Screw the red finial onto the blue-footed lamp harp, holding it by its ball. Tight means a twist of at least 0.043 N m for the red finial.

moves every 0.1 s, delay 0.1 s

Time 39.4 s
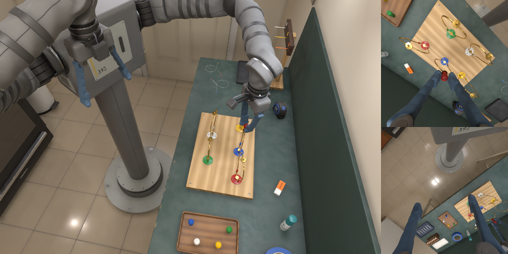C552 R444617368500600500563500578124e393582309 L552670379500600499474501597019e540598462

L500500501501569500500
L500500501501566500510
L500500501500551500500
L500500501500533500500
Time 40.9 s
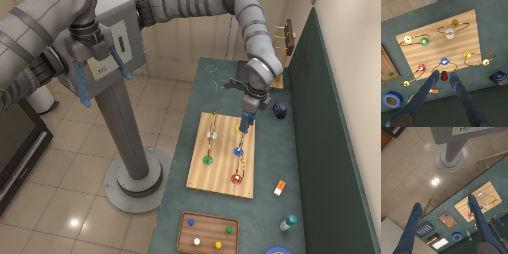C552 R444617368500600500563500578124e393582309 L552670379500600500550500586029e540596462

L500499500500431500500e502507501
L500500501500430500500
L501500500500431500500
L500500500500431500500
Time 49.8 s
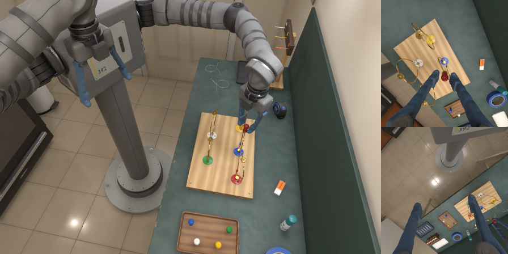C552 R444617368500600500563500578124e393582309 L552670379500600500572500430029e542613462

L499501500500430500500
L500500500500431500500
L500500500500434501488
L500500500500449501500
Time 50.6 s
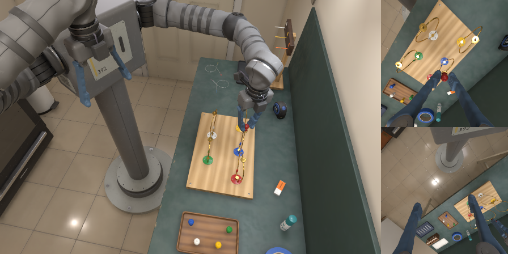C552 R444617368500600500563500578124e393582309 L552670379500600500596500530019e542621461

L500500500500567500500
L500500500500569500500
L500500500500569500500
L499500500500569500500
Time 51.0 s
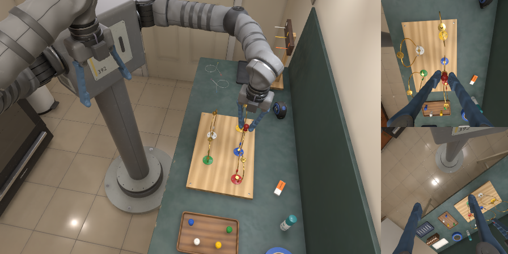C552 R444617368500600500563500578124e393582309 L552670379500600500588500453019e542616462

L499500500500569499500
L499500500500570500500
L499500501500570500500
L499500501500570500500e499491501
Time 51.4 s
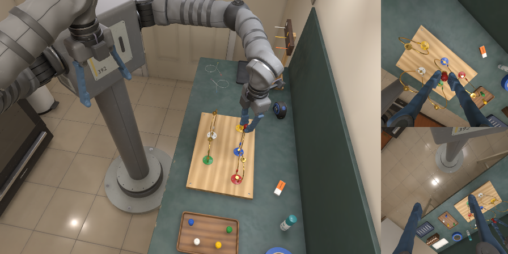C552 R444617368500600500563500578124e393582309 L552670379500600500525500403019e542611462

L499500501500570500500
L499500501500569500500
L499500501500569500500
L499500501500569500500
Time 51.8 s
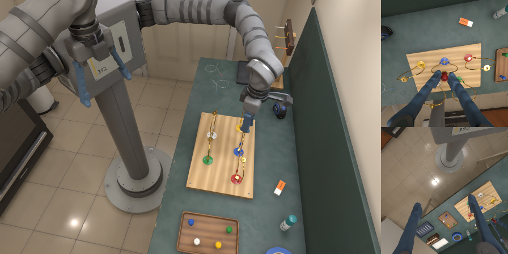C552 R444617368500600500563500578124e393582309 L552670379500600500445500416019e542607462

L499500502500570500500
L499500502500570500500
L499500502500570500500
L500500501500569500500
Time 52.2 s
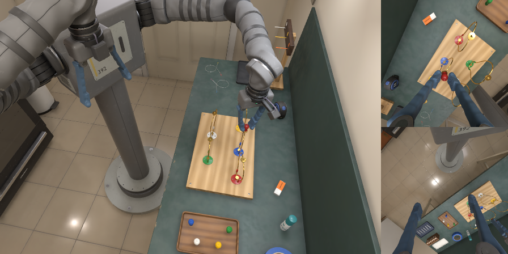C552 R444617368500600500563500578124e393582309 L552670379500600500403500475019e541604462

L500500501501569500500
L500500501500569500500
L500500501500570500500
L500500501500570500500
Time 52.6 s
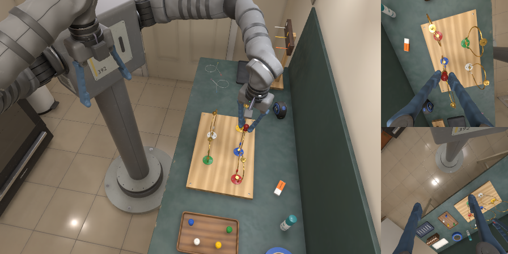C552 R444617368500600500563500578124e393582309 L552670379500600500422500563019e541600462

L500500501500570500500
L500500501500569500500
L500500501500569500500
L500500501500569500500
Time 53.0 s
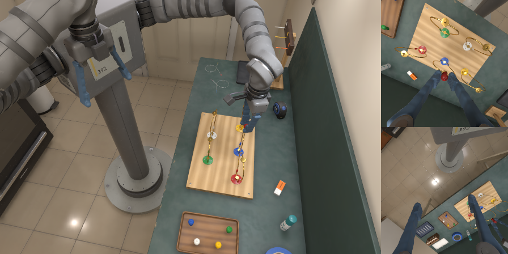C552 R444617368500600500563500578124e393582309 L552670379500600499494501600019e540598462

L500500501500567499510
L500500501500552499500
L500500501501533500500
L500500501501516500500
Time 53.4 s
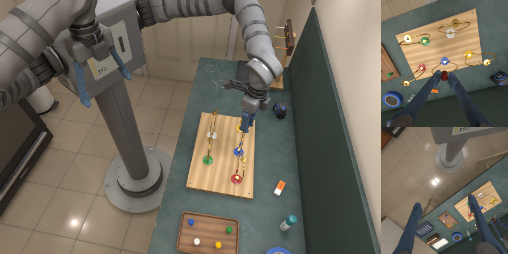C552 R444617368500600500563500578124e393582309 L552670379500600499562500579019e540596462

hold
hold
hold
hold
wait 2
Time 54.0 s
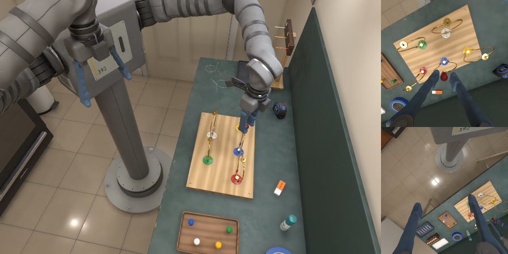C552 R444617368500600500563500578124e393582309 L552670379500600500568500573029e539595461

L500500500500477500500
L500500500500454500500e502507502
L500500500500437500500
L500500500500432500500
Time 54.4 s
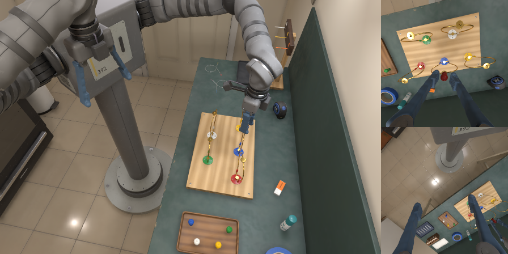C552 R444617368500600500563500578124e393582309 L552670379500600500542500591029e540596461

L500500500500431500500
L500500500500431500500
L500500500500430500500
L500500500500430500500
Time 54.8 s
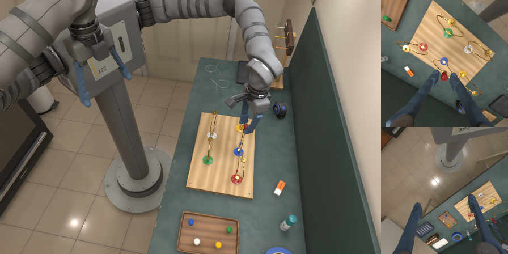C552 R444617368500600500563500578124e393582309 L552670379500600500462500592029e540598462

L500500500500430500500
L500500501500431500500
L500500500500431499500
L500500500500431500500
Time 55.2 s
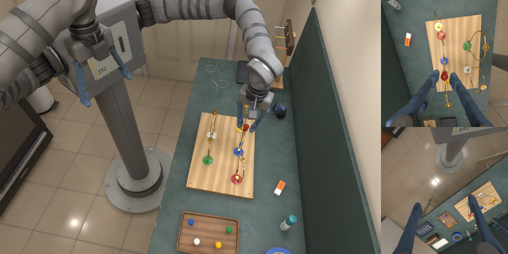C552 R444617368500600500563500578124e393582309 L552670379500600500406500533029e541601462

L500500500500430500500e502512500
L500500500500430500500e502513500
L500501500500430500500
L500500500500431500500
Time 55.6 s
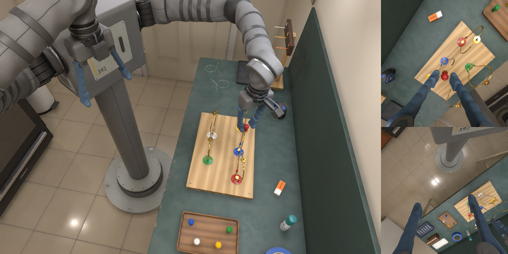C552 R444617368500600500563500578124e393582309 L552670379500600500412500452029e542604462

L500500500500431500500
L500500500501431500500
L499500500501430500500
L500500500501430500500
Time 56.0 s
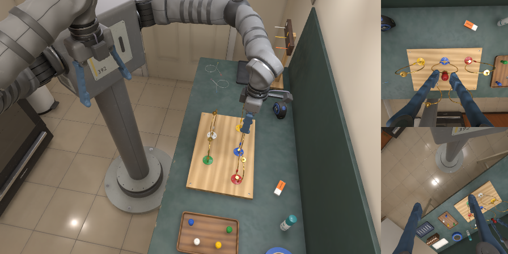C552 R444617368500600500563500578124e393582309 L552670379500600500476500403029e542608463

L500500500500430499500
L500500500500431500500
L500500500500431500500
L500500500500431500500e500516498
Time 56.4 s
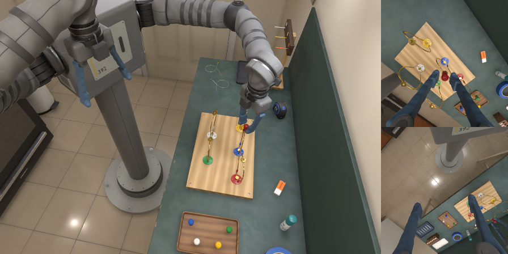C552 R444617368500600500563500578124e393582309 L552670379500600500556500417029e542612462

L500501500500430500500
L500501500500430500500
L500500500500430500500
L500500500500434500488
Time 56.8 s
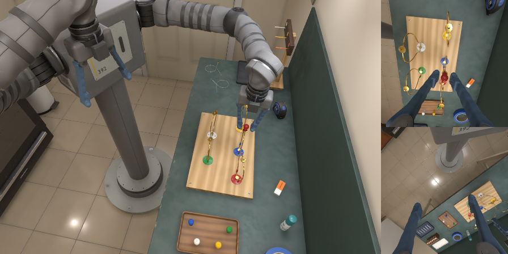C552 R444617368500600500563500578124e393582309 L552670379500600500597500476029e542617462

L500500500500449500500
L500500500500471500500
L500500500500507500500
L500500500500539500500
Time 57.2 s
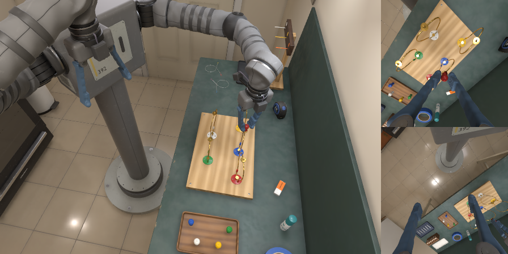C552 R444617368500600500563500578124e393582309 L552670379500600500592500539019e542621461

L500500500500559500500
L500500500500567500500
L500500500500569500500
L500500500500569500500
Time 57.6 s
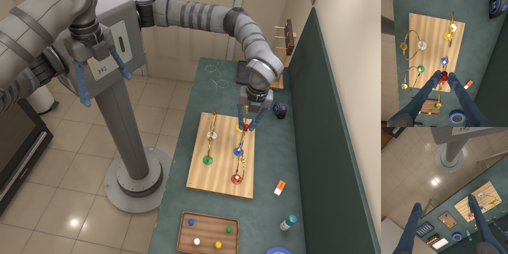C552 R444617368500600500563500578124e393582309 L552670379500600500596500473019e542617462

L499500500500570500500
L499500500500570500500
L499500500500570500500
L499500500500569500500
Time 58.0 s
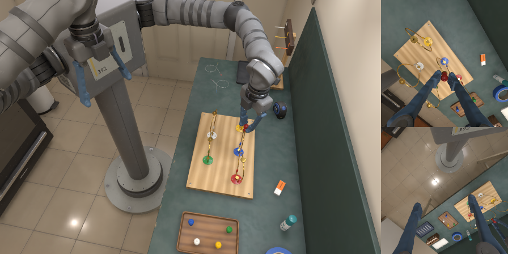C552 R444617368500600500563500578124e393582309 L552670379500600500553500415019e542612462

L498500501500569500500e499491500
L498500501500569499500
L498500501500570500500
L499500501500570500500
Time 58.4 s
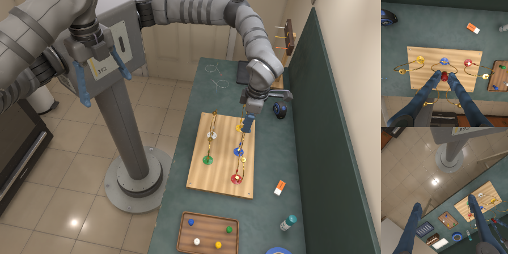C552 R444617368500600500563500578124e393582309 L552670379500600500464500407019e542608462

L499500501500570500500
L499500501500570500500
L499500502500569500500
L499500502500569500500
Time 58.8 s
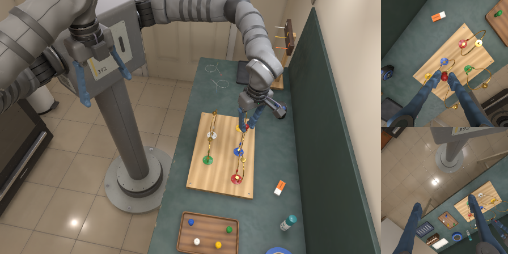C552 R444617368500600500563500578124e393582309 L552670379500600500406500465019e541604462

L500500502500569500500
L500500502501570500500
L500500502501570500500
L500500502500570500500
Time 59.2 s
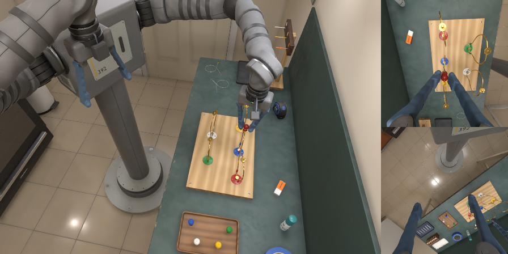C552 R444617368500600500563500578124e393582309 L552670379500600500411500546019e541601462

L500500501500569500500
L500500501500569500500
L500500501500569500500
L500500501500570500500
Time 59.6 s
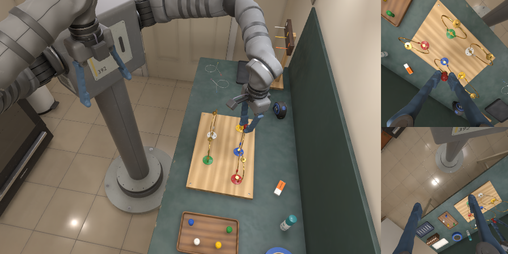C552 R444617368500600500563500578124e393582309 L552670379500600500474500597019e540598462

L500500501500570500500
L500500501500567499510
L500500501500551500500
L500500501501533500500
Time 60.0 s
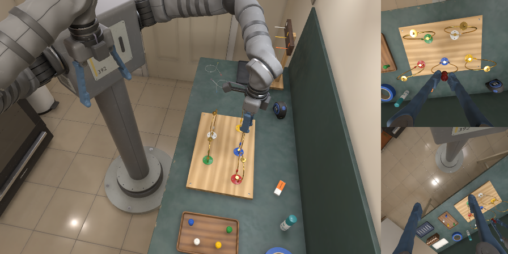C552 R444617368500600500563500578124e393582309 L552670379500600499552501585019e540596462

L500500501501516500500
hold
hold
hold
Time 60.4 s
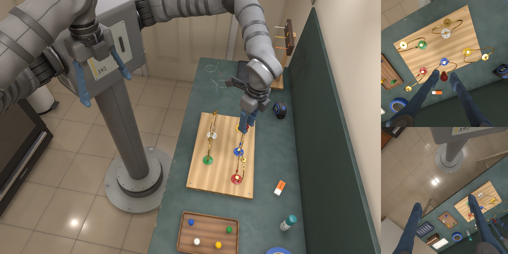C552 R444617368500600500563500578124e393582309 L551670379500600500568500573029e539595461

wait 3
L500500500500477500500
L500500500500454500500e502507502
L500500500500437500500
L500500500500432500500
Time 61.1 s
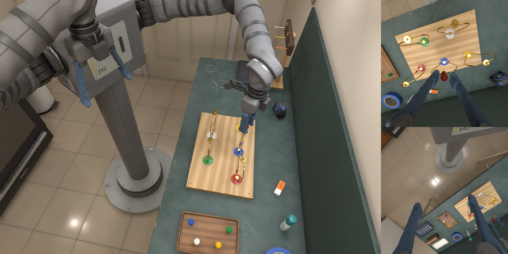C552 R444617368500600500563500578124e393582309 L551670379500600500550500586029e540596461

L500500500500431500500
L501500500500430499500
L500500500500430500500
L500500500500430500500
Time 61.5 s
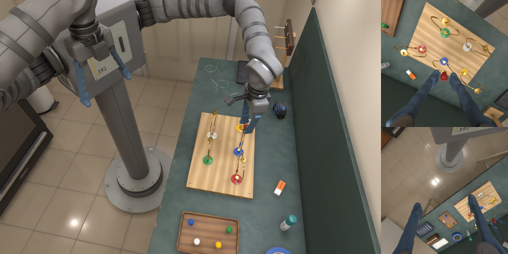C552 R444617368500600500563500578124e393582309 L552670379500600500471500596029e540598462

L500500500500431500500
L500500500500431500500
L500500500500431499500
L500500500500430500500
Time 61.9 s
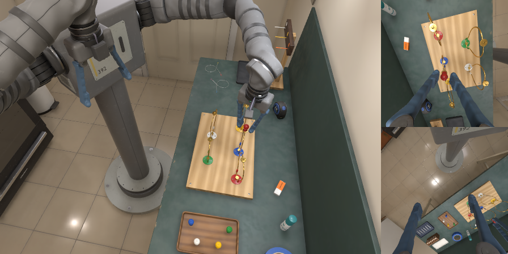C552 R444617368500600500563500578124e393582309 L552670379500600500410500543029e541600462

L500500500500430500500e502512501
L500500500500430500500
L500501500500431500500
L500500500500431500500
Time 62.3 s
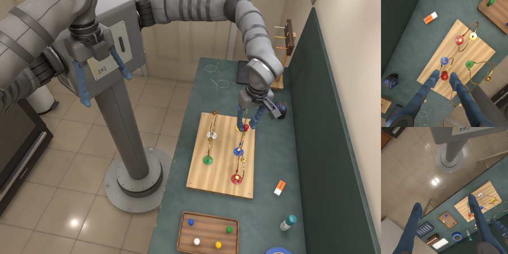C552 R444617368500600500563500578124e393582309 L552670379500600500408500462029e542604462

L500500500500431500500
L500500500500430500500
L500500500501430500500
L500501500501430500500
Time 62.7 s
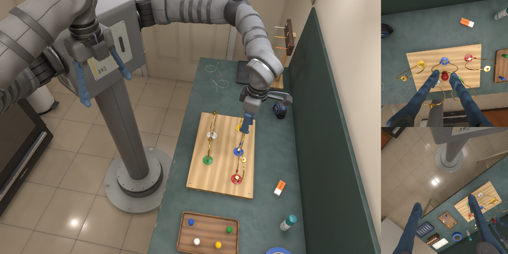C552 R444617368500600500563500578124e393582309 L552670379500600499466499406029e542607463

L500500500500431500500
L500501500500431500500
L500500500500431500500e501516498
L500500500500430500500
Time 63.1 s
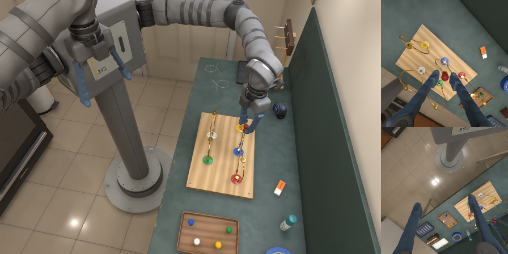C552 R444617368500600500563500578124e393582309 L552670379500600500547500412029e542611463

L500500500501430500500
L500500500501430500500
L500500499500431500500
L500501500500434500485
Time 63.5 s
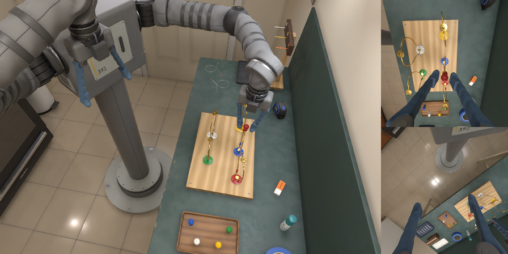C552 R444617368500600500563500578124e393582309 L552670379500600500597500476029e542616462

L500500500500449500500
L500500500500471500500
L500500500500507500500
L500500500500538500500
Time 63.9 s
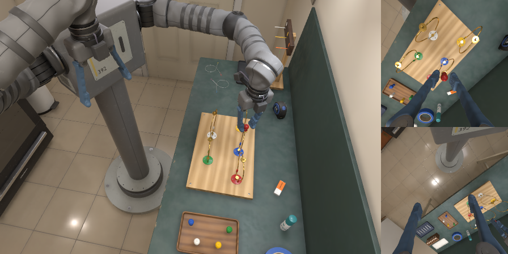C552 R444617368500600500563500578124e393582309 L552670379500600500593500538020e542620461

L500500500500559500500
L500500500500567500500
L500500500500569500500
L500500500500569500500
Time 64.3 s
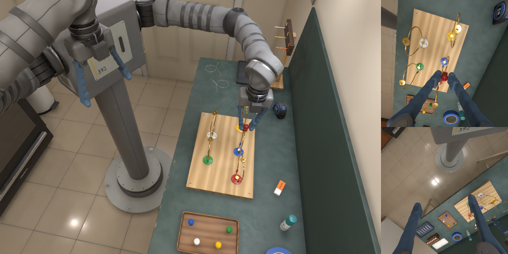C552 R444617368500600500563500578124e393582309 L552670379500600500599500483018e542617462

L500500500500570500500
L499500501500570500500
L499500501500570500500
L499500501500569500500
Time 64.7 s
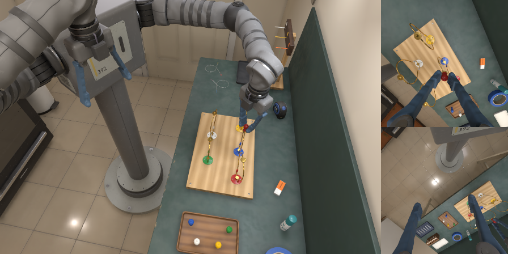C552 R444617368500600500563500578124e393582309 L552670379500600500553500415018e542611462

L499500501500569500500
L499500501500569500500e499492500
L499500501500570500500
L499500501500570500500
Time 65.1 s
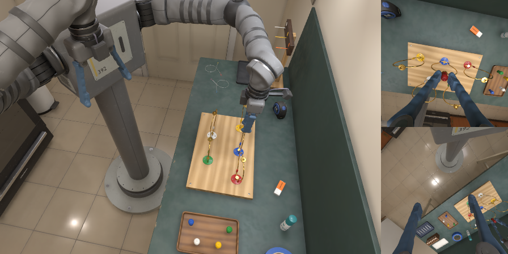C552 R444617368500600500563500578124e393582309 L552670379500600500474500404018e542607462

L499500501500570500500
L499500501500569500500
L499500502500569500500
L500500501500570500500
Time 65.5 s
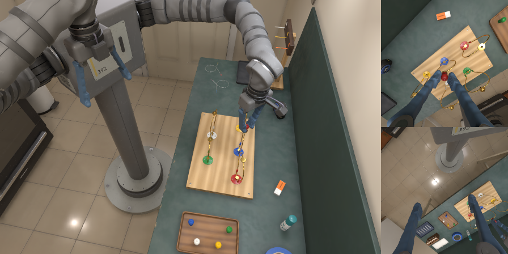C552 R444617368500600500563500578124e393582309 L552670379500600500411500455018e541604462

L500500500500570500500
L500500500500570500500
L500500500500570500500
L499500500500570500500
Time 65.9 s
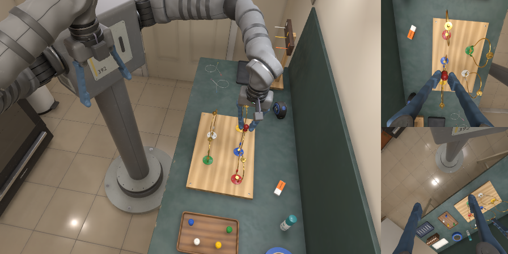C552 R444617368500600500563500578124e393582309 L552670379500600500406500535019e541601462

L499500500500570500500
L499500500500570500500
L499500500500571501500
L499500501500570501500
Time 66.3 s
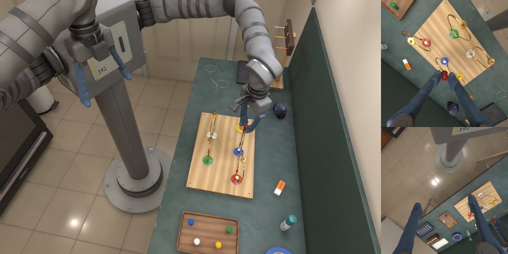C552 R444617368500600500563500578124e393582309 L552670379501600500463500593019e540598462

L499500501500570500500
L500500501500567500510
L500500501501552500500
L501500501501534500500
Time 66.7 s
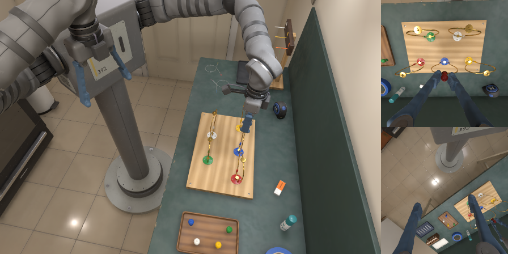C552 R444617368500600500563500578124e393582309 L551670379500600499544501590019e540596462

L500500501500517500500
hold
hold
hold
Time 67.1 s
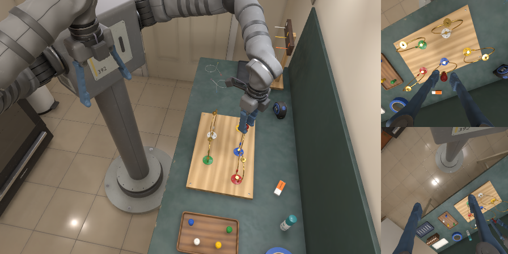C552 R444617368500600500563500578124e393582309 L552671380500600500569500573029e539595462

hold
hold
L500490500500498500510
L500480500500497500525
L497466503500495500500
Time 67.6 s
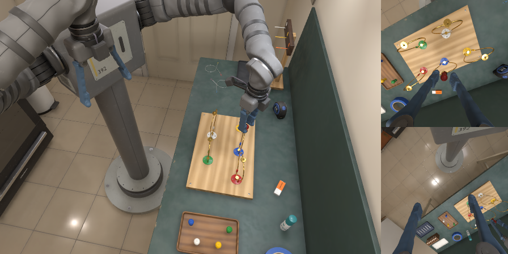C552 R444617368500600500563500578124e393582309 L551670380500600500568500573029e539595462

L493458507500493500539
L487452515500490500500
L482451521501488500509
L481456522501488500500
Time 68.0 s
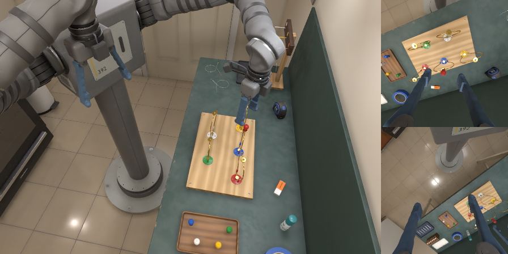C552 R444617368500600500563500578124e393582309 L549654383500600499561500579077e538587465

L483465519501491500500
L489479512500494501500
hold
hold
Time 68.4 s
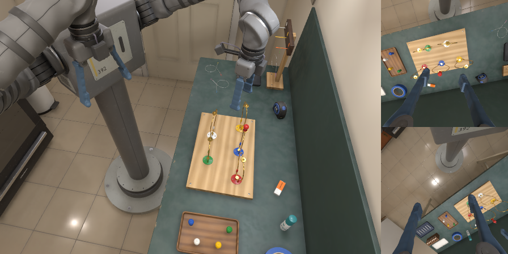C552 R444617368500600500563500578124e393582309 L543643388500600499552500585080e536580472

L499500501501500500500
hold
L500500500
hold
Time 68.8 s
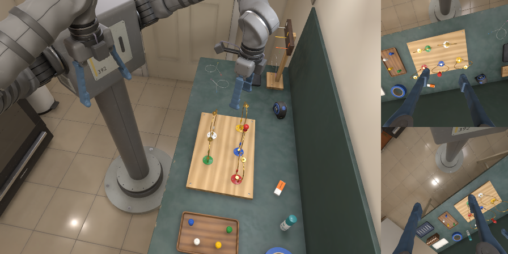C552 R444617368500600500563500578124e393582309 L543643389500600500552500585080e536580472

hold
hold
hold
hold
